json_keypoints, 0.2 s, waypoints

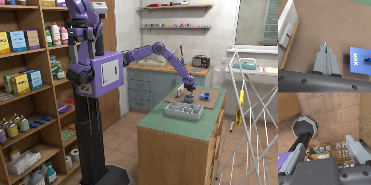R 340 -467 534, 0 0 -100, 0 -100 0, 94. L 527 620 85, -2 74 -67, 100 3 0, 3. Base. Camera 956 -1131 690, -45 83 -33, 88 47 -2
{"right": {"points": [339.8, -466.7, 654.3, 339.9, -409.8, 534.2, 339.9, -523.8, 534.3]}, "left": {"points": [529.3, 531.0, 165.2, 538.2, 620.1, 84.5, 515.2, 619.5, 84.5]}, "base": [0.0, 0.0, 0.000]}

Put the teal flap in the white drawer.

{"right": {"points": [339.8, -467.3, 654.2, 339.8, -410.4, 534.1, 339.8, -524.4, 534.2]}, "left": {"points": [530.7, 524.7, 206.8, 538.6, 613.7, 126.2, 518.6, 613.2, 126.1]}, "base": [0.1, 0.0, 0.000]}
